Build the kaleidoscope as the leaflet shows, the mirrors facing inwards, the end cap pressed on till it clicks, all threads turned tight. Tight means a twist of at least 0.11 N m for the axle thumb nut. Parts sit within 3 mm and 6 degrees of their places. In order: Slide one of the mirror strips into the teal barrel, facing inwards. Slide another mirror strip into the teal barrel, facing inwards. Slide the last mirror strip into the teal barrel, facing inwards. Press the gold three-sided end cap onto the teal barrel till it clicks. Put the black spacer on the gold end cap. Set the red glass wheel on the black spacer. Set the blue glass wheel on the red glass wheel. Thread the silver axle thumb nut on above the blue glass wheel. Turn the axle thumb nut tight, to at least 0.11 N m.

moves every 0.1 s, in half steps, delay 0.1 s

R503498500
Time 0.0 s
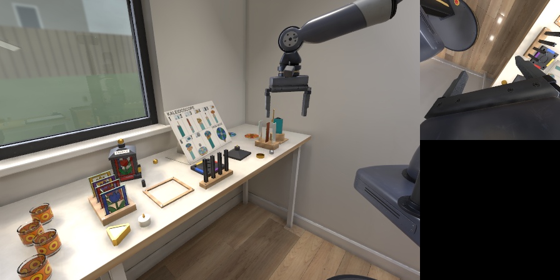C518 R562538419500600500400500508110e633450385

B502501503
B506505511
B513511522
B519516533
B524521543
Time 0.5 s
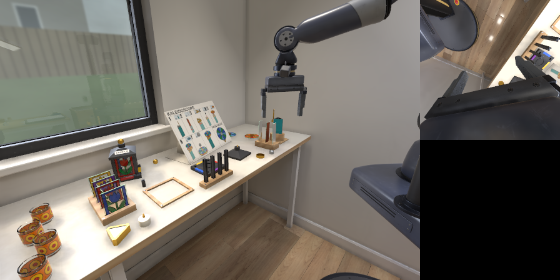C518 R556538419500600500400500503110e630450387

B529525552
R500500500 B534530561
B536532567
B540536574
B542538577
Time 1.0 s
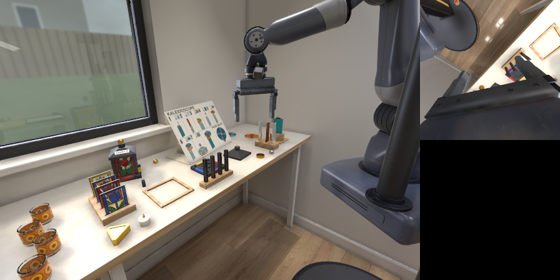C518 R530538413500600500402500482110e611450398

B543539578
B542539578
B541538577
B540537574
B538534569
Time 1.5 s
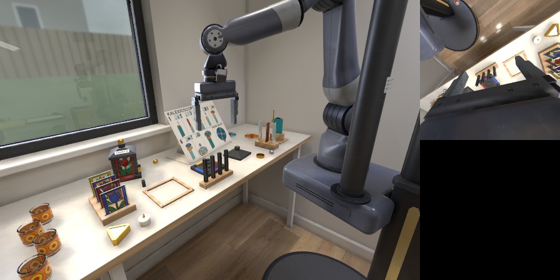C518 R499538397500600500411500454110e580450406

B535531564
B530527556
B525522547
B521518538
B516513528
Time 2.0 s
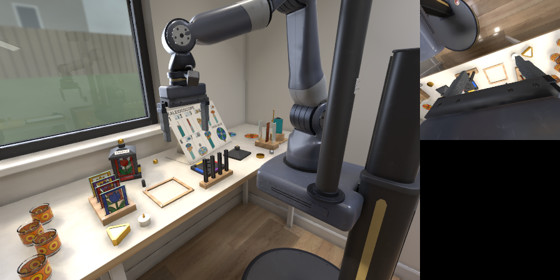C518 R480538379500600500423501436110e556450405

B509508516
hold
hold
hold
hold
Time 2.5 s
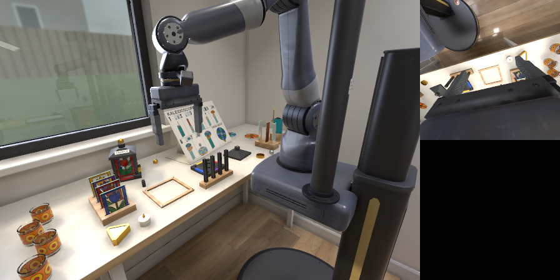C518 R477538376500600500426500433110e550450404

hold
hold
R505500516500504500500
R508502537500508500500
R513504569500514500500
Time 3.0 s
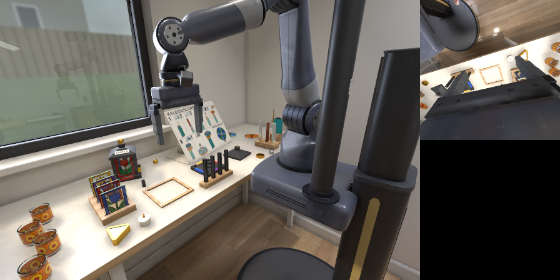C518 R477538378500600500425501434110e551450405

R517506596500520500494
R522508612500526500500
R525508620500528500489
R528508623501528502500
R530510622501528502491
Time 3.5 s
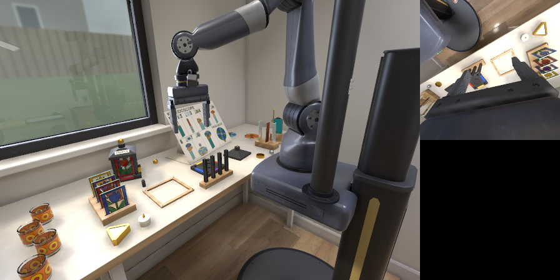C518 R483540405500600499412500452096e558448412

R533510619502528499500
R537510621502528499491
R540510622503528500500
R543510619503528500492
R548510620502530499500
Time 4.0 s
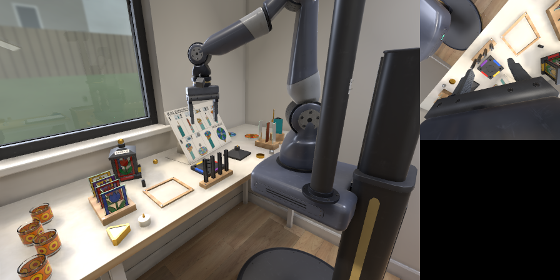C518 R492543437500600500403500477074e564447417

R554510618500530500491
R559510614500530500500
R561510610503530500491
R567510608503530500500
R573510606502530499491
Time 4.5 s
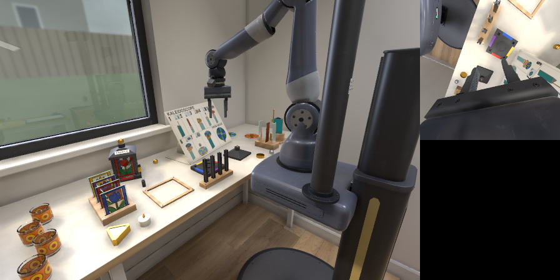C518 R508546468499600499400499505053e566447422

R576510600502528499500
R582510598502528499491
R586508593502530499500
R589510590502530499492
R592512588502528499500
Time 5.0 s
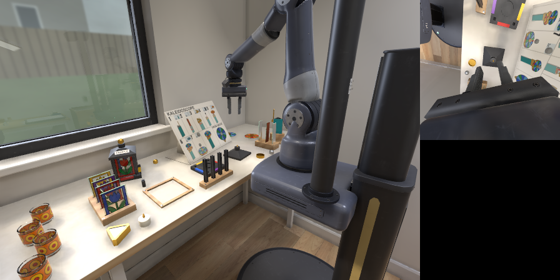C518 R529549493499600499405500532031e566448430

R595510586502528499495
R597510581502528499500
R599510577502528499500
R601512576502528499500
R602516575500528497500
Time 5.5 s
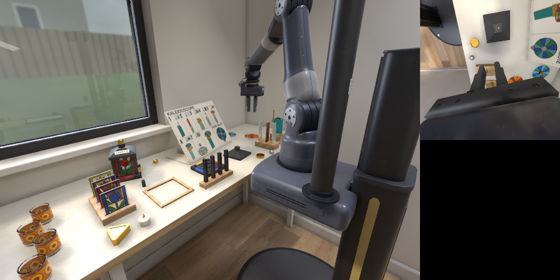C518 R555552515499600500417499556023e569451442

R600524572500528497500
R593536564502526499500
R568552548502518499500
R541562529502510499500
R518554514
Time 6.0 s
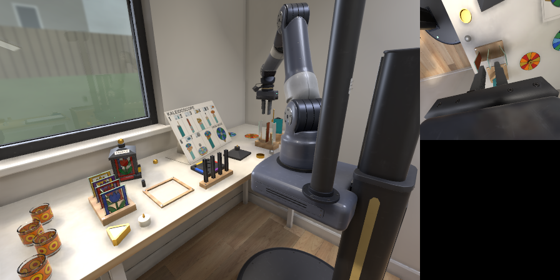C518 R578562531500600499431500572023e576458459

R505534503
R502516499
hold
hold
hold
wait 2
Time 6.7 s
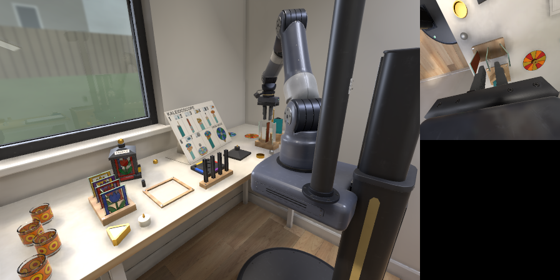C518 R580569532500600500432500573023e577461464

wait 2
R503512498500502500500
R508524497
R508528497
R505524496
R500514497
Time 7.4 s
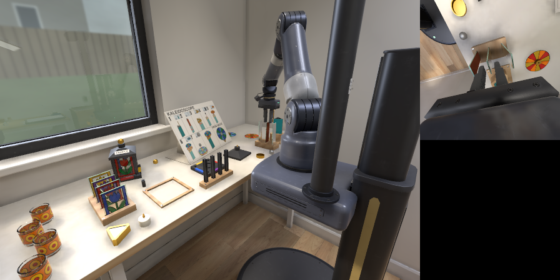C518 R581573531500600500432500574023e578462466

hold
hold
R502500499500500500478
hold
hold
R499498498
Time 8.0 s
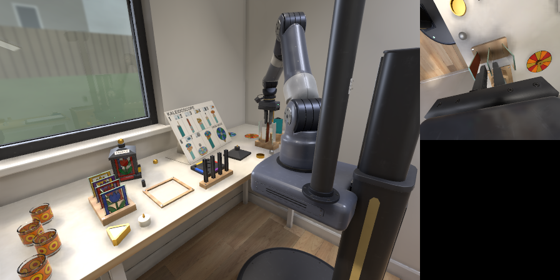C518 R581575531500600500432500574011e578463467

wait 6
R502498499
hold
hold
R500482497
R502460499
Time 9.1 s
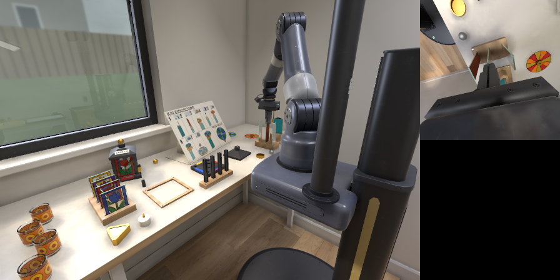C518 R581575531500600500432500574002e578462466

R503428500500498500500
R508400504500494500500
R520384515504480499500
R534388527507464499500
R553404542510446500500
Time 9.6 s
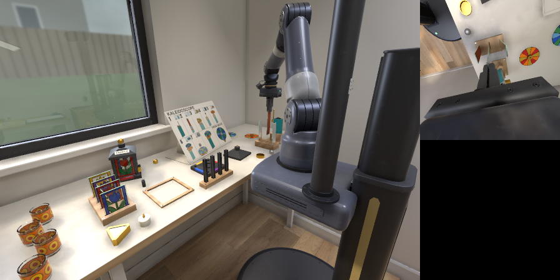C518 R583554533500600502427499568002e578457457

R569422555512430499500
R575442560513424494500
R570460557515428493500
R558478548512438493500
R548492539511452494500
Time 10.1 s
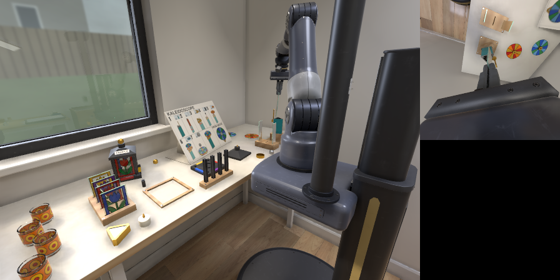C518 R600534547498599512401496514002e584458459

R530504525508468497500
R515508513505482496500
R507506505503492498500
hold
hold
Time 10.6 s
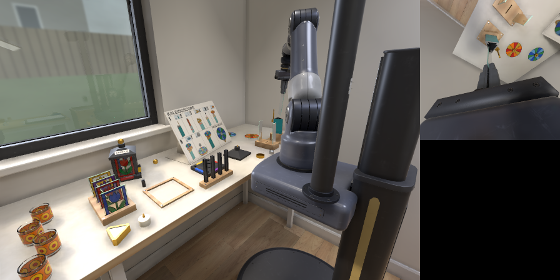C518 R608535553498598517401500487002e588461463

hold
hold
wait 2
R499512498
R499524498499500498500
R500524500
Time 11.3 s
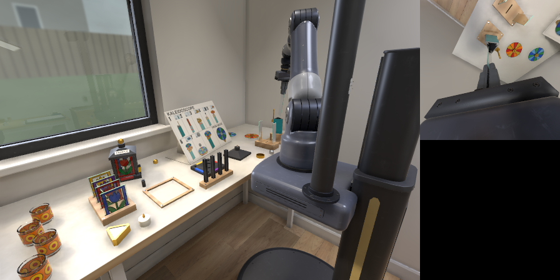C518 R608536553498598517401500487002e588461463

R502516499
R503508498500490500500
R508502497500482500500
R508500494500486500500
R504500492
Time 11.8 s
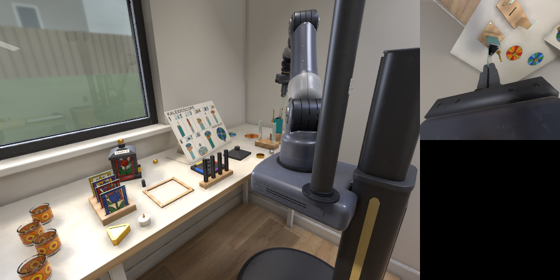C518 R609540553497599516402500479002e589462464

R498500501493500498500
R497502512486500496500
R495508517485500497500
R494508512488502497500
R497504505
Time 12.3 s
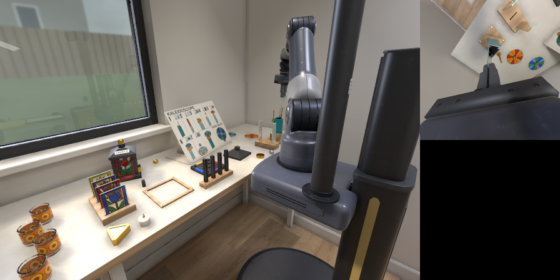C518 R608541555498600507402500478002e589466470

hold
hold
R498506504494500499500
R497518510490500497500
R497542510493500498500
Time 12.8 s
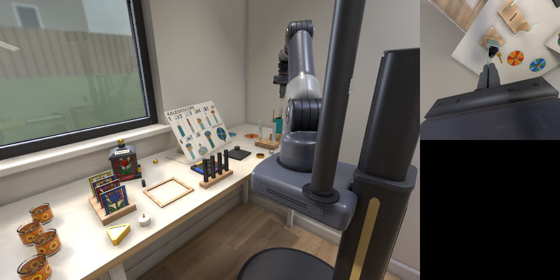C518 R608542557499600503402500479002e589469473

R498562507496500498500
R500578503497500500500
R500586500
R500586497
R498574497
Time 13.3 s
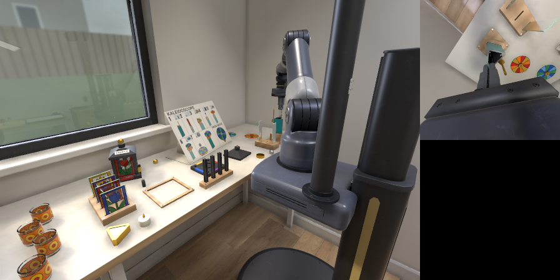C518 R608562558500600500402500479002e590475480

R499554498
R499530498
R500514497
R500504497500500500510
R500500497500500500507
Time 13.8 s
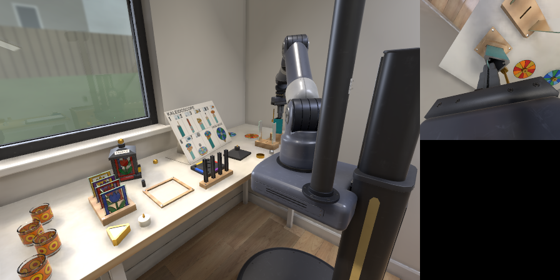C518 R608573558500600500402500479003e590479483

hold
hold
hold
hold
hold
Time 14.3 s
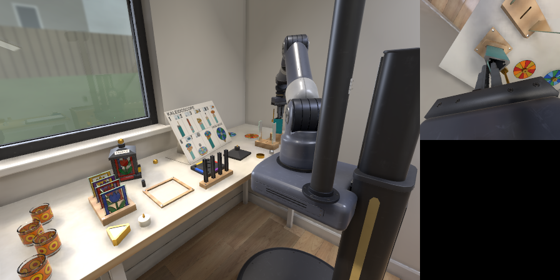C518 R608573558500600500402500479008e591479483

R498482497500502500500
R491466495500506500505
R469456483500526500500
R444458470500548500504
R419468459500566500500
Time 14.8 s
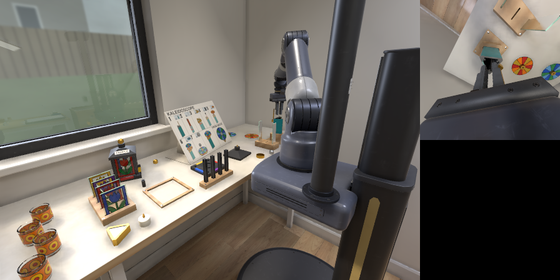C518 R603566556500600500400500492016e589476481

R406480452500580500504
R406492452500580500500
R413498454501574502500
R430508463501560502500
R445516472500548503500
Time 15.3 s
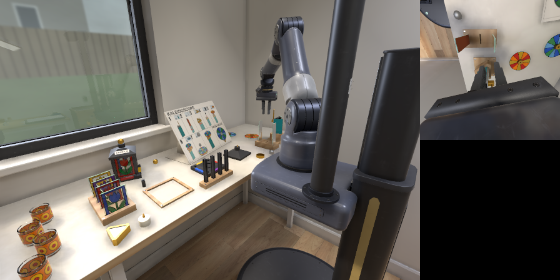C518 R581563545501600500415500552021e578465470

R465516482498532501500
R480510488500518500500
R491506492500508500500
hold
hold
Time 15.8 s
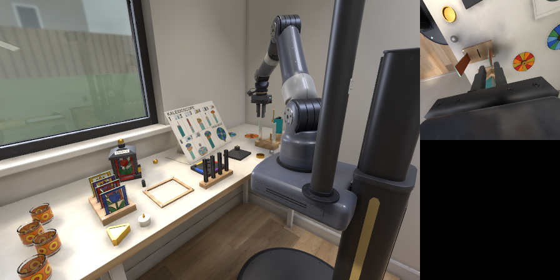C518 R572567540500600500432500573021e574464469

hold
R500498500
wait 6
R500516500500502500500
R500534500
R500538497
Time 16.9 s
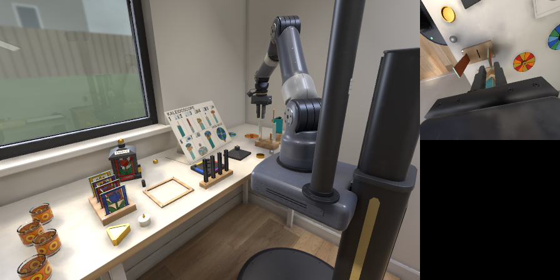C518 R572569541500600500432500574021e574465469

R500532497
R502518499
R500506500
hold
R499498498501500502479
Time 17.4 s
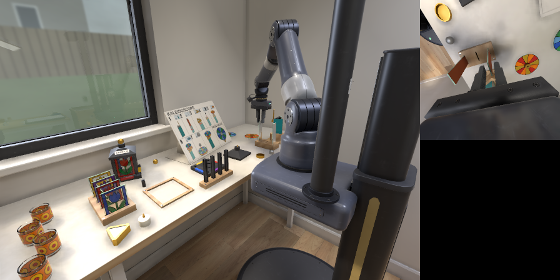C518 R572575541500600500432500574021e574467472

hold
hold
R502498499
hold
hold
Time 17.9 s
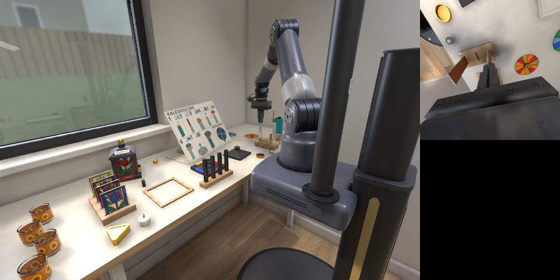C518 R572575541500600500432500574002e574467472

hold
R500482500
R500462500
R503430500500496500500
R508406501500486500500
R522394506502462503500
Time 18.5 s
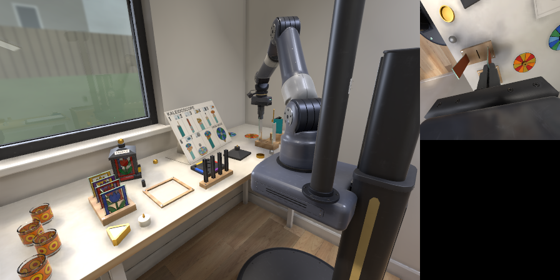C518 R572566541500600500432500573002e574464469

R536396510502438506500
R545418515502424506500
R549438517504418505500
R549456517505414503500
R551464516507412505500
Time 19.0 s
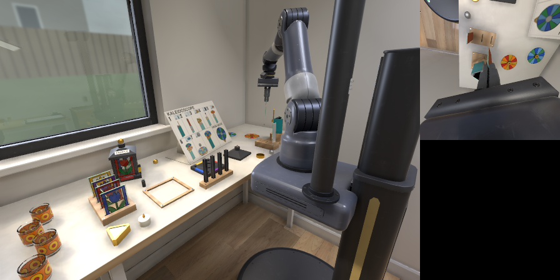C518 R582543544495600501403495525002e579460463

R548472516508414504500
R549474517509414505500
R548478516511414504500
R548482516511416504500
R548484516512416503500
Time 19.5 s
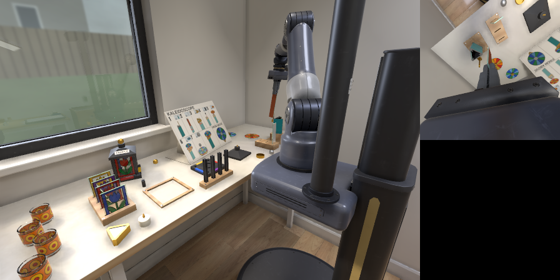C518 R595535549489599502416492446002e586463466

R546488517512418503500
R538498513512432503500
R530506509511446501500
R519510505507464499500
R512510503503478500500
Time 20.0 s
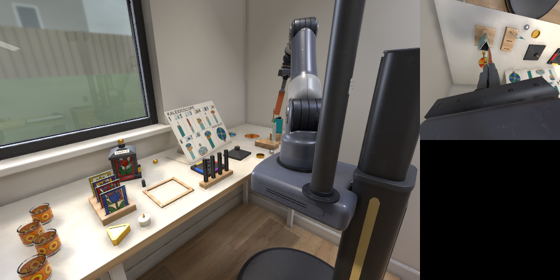C518 R607533553484599504468498405002e592467470

R506506501
hold
R498500497502500499500
hold
hold
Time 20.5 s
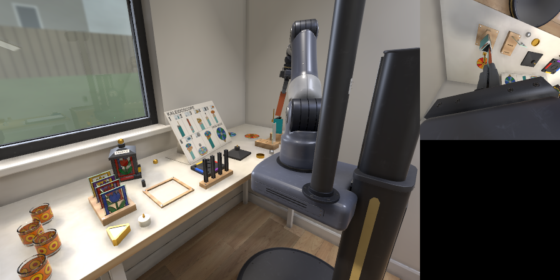C518 R608535553483599504478500403002e593468471

hold
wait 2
R499508498498498501500
R499518498
R499520498
R500516497500502500500
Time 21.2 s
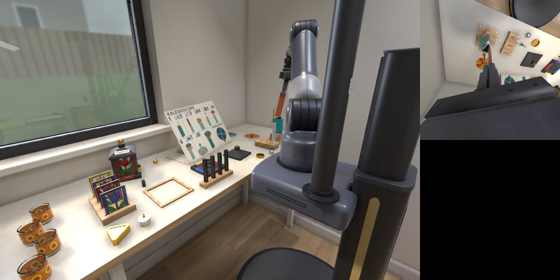C518 R608537553483598503479499402002e593469472

R499508493500510500500
R500502490500518500500
R504498492500514500500
R508500494500506500500
R499502498498502494500
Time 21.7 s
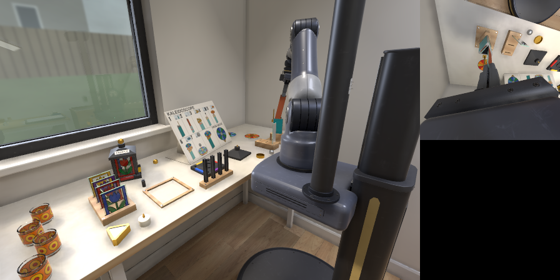C518 R608539552483598505470499405002e593467470

R484504502496500485500
R481504505495498484500
R485504504496498488500
R491502502
hold
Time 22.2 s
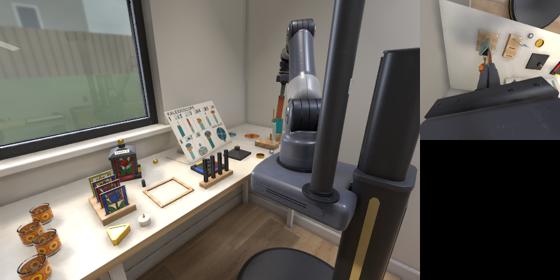C518 R606541553493600501470499405002e590468472

hold
R494508499499500496500
R491522502498500491500
R490542503498500491500
R493562501498500494500
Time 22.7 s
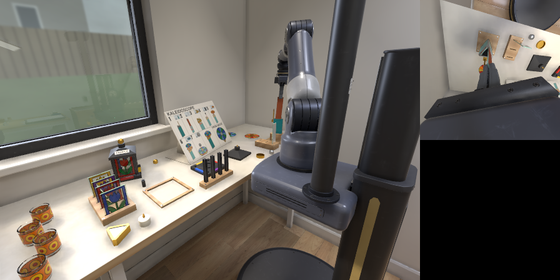C518 R605543554497600500470499405002e588468473

R494580499
R499588498
R500584497
R500574497
R499554498
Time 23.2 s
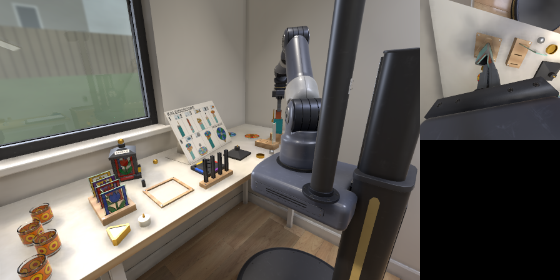C518 R604564554499600499470499405002e588473478

R499532498
R500516497
R500504497502500499510
R499498498500500500507
R499498498
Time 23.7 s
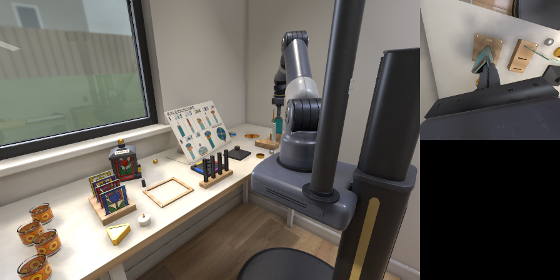C518 R604573554500600500470500405003e589476481

hold
hold
hold
R499484496500498500500
R495468491500492500500
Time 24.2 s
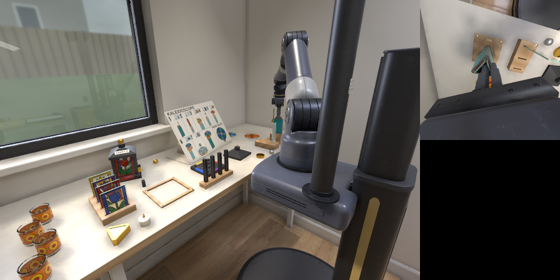C518 R603573554500600499470499405008e589476481

R486460473502474499505
R475460451502452499509
R466468430500432500500
R459482418500422500504
R460494420500422500500
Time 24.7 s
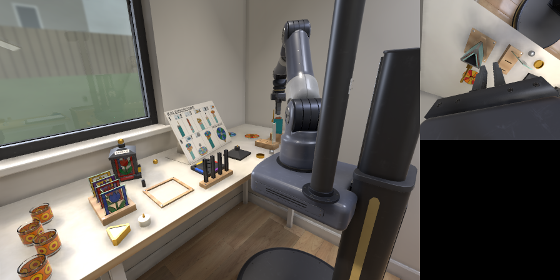C518 R598564544500600500504500400017e585466471

R462498423500424500500
R469506438500438500500
R475514451500452500500
R484514470498470501500
R491510482498482501500
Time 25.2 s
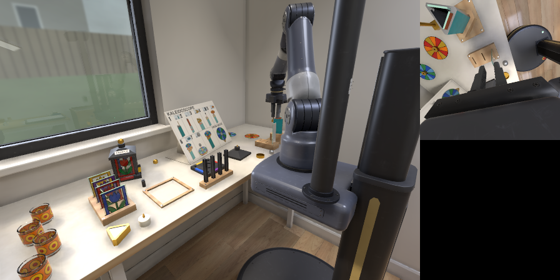C518 R589565526500600501561500421021e581457458

R495504491
R499500496500498500500
hold
hold
hold
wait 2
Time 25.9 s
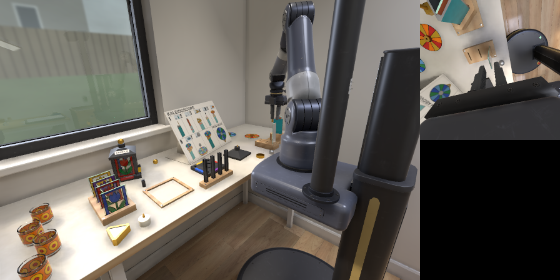C518 R588566524500600500568500426021e580457457

R500518500
R500534500
R500538497500502500500
R500530497
R500518497
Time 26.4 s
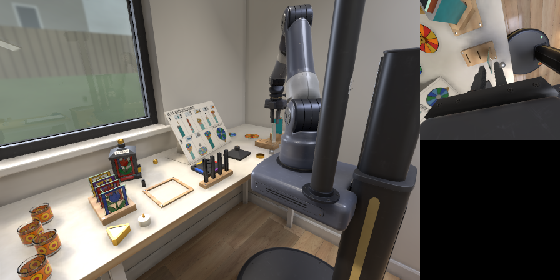C518 R588573524500600500567500426021e581459460

R500506500
hold
R500498500500500500479
hold
hold
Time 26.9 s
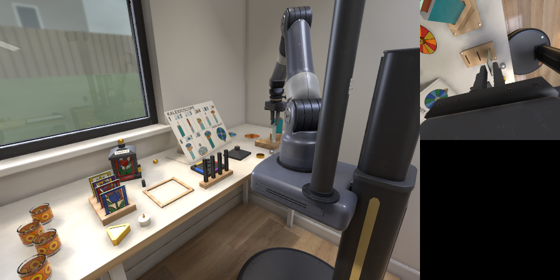C518 R588575524500600500567500426011e581460462

hold
hold
hold
R500484500
R500464500
R500434500
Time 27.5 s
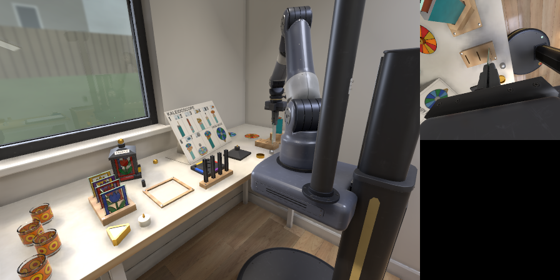C518 R588574524500600500567500426002e581459461

R501410504
R506392513502498499500
R511388527503496498500
R517396548506496495500
R524406570508496491500
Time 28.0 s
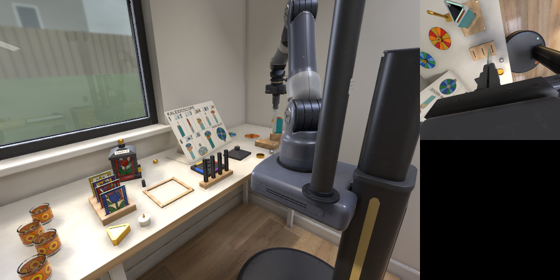C518 R589549527501600501568500427002e580454451

R530428586510494490500
R533450594510492490500
R534476588510492490500
R526498571509494493500
R516510546508496494500
